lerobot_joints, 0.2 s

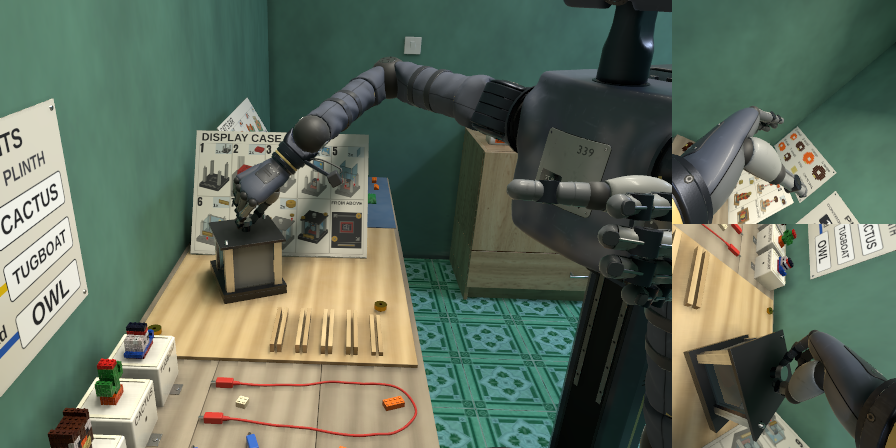R joints 111 79 -124 115 48 -44 17, 538 -407 159, 25 -42 -87, 87 50 0, 10, tips 15 30 124, 16 64 124, 6 45 63, -10 43 56, -22 41 51. L joints 25 19 16 140 0 -65 95, 516 364 481, 95 -28 14, -25 -95 -22, 96, tips 15 12 123, 21 -106 124, 4 -106 125, -13 -107 122, -28 -104 102. Torso joints 693. Base. Camera 792 610 608, -37 -84 -40, -92 40 3
{"right_j1.pos": 111.2, "right_j2.pos": 78.8, "right_j3.pos": -124.4, "right_j4.pos": 115.2, "right_j5.pos": 47.8, "right_j6.pos": -44.4, "right_j7.pos": 17.0, "right_grip.pos": 10, "right_thumb_x.pos": 15.1, "right_thumb_y.pos": 30.0, "right_thumb_z.pos": 123.7, "right_index_x.pos": 15.6, "right_index_y.pos": 64.5, "right_index_z.pos": 124.5, "right_middle_x.pos": 6.4, "right_middle_y.pos": 44.8, "right_middle_z.pos": 62.7, "right_ring_x.pos": -10.4, "right_ring_y.pos": 43.1, "right_ring_z.pos": 55.9, "right_little_x.pos": -21.8, "right_little_y.pos": 41.4, "right_little_z.pos": 51.0, "left_j1.pos": 24.8, "left_j2.pos": 19.3, "left_j3.pos": 16.1, "left_j4.pos": 139.7, "left_j5.pos": -0.4, "left_j6.pos": -64.9, "left_j7.pos": 95.2, "left_grip.pos": 100, "left_thumb_x.pos": 15.0, "left_thumb_y.pos": 12.0, "left_thumb_z.pos": 123.1, "left_index_x.pos": 21.1, "left_index_y.pos": -105.6, "left_index_z.pos": 124.2, "left_middle_x.pos": 4.0, "left_middle_y.pos": -106.2, "left_middle_z.pos": 125.3, "left_ring_x.pos": -12.6, "left_ring_y.pos": -106.9, "left_ring_z.pos": 121.5, "left_little_x.pos": -28.2, "left_little_y.pos": -104.4, "left_little_z.pos": 102.2, "t1.pos": 693.1, "forward.pos": 0.0, "left.pos": 0.0, "turn_left.pos": 0.0}

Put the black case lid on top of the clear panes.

{"right_j1.pos": 111.1, "right_j2.pos": 78.7, "right_j3.pos": -124.5, "right_j4.pos": 115.1, "right_j5.pos": 47.8, "right_j6.pos": -44.4, "right_j7.pos": 17.0, "right_grip.pos": 6, "right_thumb_x.pos": 15.6, "right_thumb_y.pos": 24.5, "right_thumb_z.pos": 125.7, "right_index_x.pos": 17.1, "right_index_y.pos": 72.0, "right_index_z.pos": 127.0, "right_middle_x.pos": 5.9, "right_middle_y.pos": 46.3, "right_middle_z.pos": 88.2, "right_ring_x.pos": -10.6, "right_ring_y.pos": 42.2, "right_ring_z.pos": 56.7, "right_little_x.pos": -21.4, "right_little_y.pos": 41.3, "right_little_z.pos": 51.0, "left_j1.pos": 24.8, "left_j2.pos": 19.2, "left_j3.pos": 16.1, "left_j4.pos": 139.7, "left_j5.pos": -0.5, "left_j6.pos": -64.9, "left_j7.pos": 95.2, "left_grip.pos": 100, "left_thumb_x.pos": 15.0, "left_thumb_y.pos": 11.9, "left_thumb_z.pos": 123.1, "left_index_x.pos": 21.1, "left_index_y.pos": -105.6, "left_index_z.pos": 124.2, "left_middle_x.pos": 4.0, "left_middle_y.pos": -106.2, "left_middle_z.pos": 125.3, "left_ring_x.pos": -12.6, "left_ring_y.pos": -106.9, "left_ring_z.pos": 121.5, "left_little_x.pos": -28.2, "left_little_y.pos": -104.4, "left_little_z.pos": 102.2, "t1.pos": 693.1, "forward.pos": 0.0, "left.pos": 0.0, "turn_left.pos": 0.0}
